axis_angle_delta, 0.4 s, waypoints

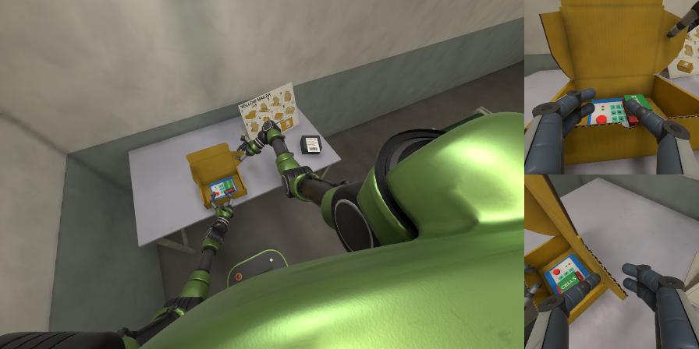R 675 -155 186, 46 56 -70, 77 -64 -1, 30, tips 0 -24 146, 12 23 146, -12 23 146. L 535 20 89, 99 -10 -10, -11 -99 -12, 41, tips 0 28 145, 12 -30 147, -12 -31 147. Base. Camera 92 -28 972, 45 -21 -87, -42 -91 0

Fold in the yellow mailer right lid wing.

right position: 0.2 0.4 -0.1; rotation: 0.85 0.51 0.14 0.1; gripper: 3.0; thumb: 0.0 0.1 -0.1; index: 0.0 0.0 0.0; middle: 0.0 0.0 0.0
left position: -0.3 0.4 -1.5; rotation: 0.56 0.82 0.11 1.6; gripper: 4.6; thumb: 0.0 0.6 0.1; index: 0.0 0.1 0.0; middle: 0.0 0.1 0.0
base: 0.0 0.0 0.0
